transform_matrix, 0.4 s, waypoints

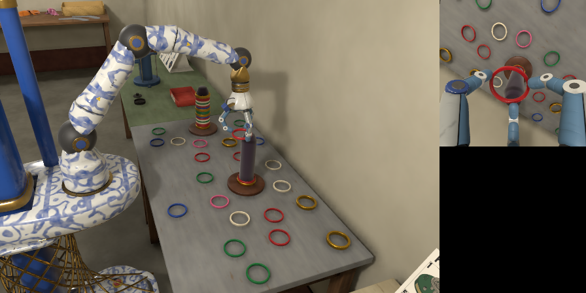R 588 -33 263, 1 -14 -99, -8 99 -14, 62, tips 0 -48 149, 29 19 133, -29 19 133. Base. Camera 168 -989 837, 29 80 -52, 95 -33 2
matrix: -0.996 -0.084 0.011 0.588 -0.085 0.987 -0.136 -0.033 0.000 -0.136 -0.991 0.263; gripper: 0.062; thumb: 0.000 -0.048 0.149; index: 0.029 0.019 0.133; middle: -0.029 0.019 0.133
base: 0.000 0.000 0.000

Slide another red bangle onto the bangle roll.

matrix: -0.996 -0.085 0.015 0.632 -0.086 0.988 -0.129 0.001 -0.004 -0.130 -0.991 0.260; gripper: 0.047; thumb: 0.000 -0.040 0.149; index: 0.025 0.014 0.131; middle: -0.026 0.016 0.132
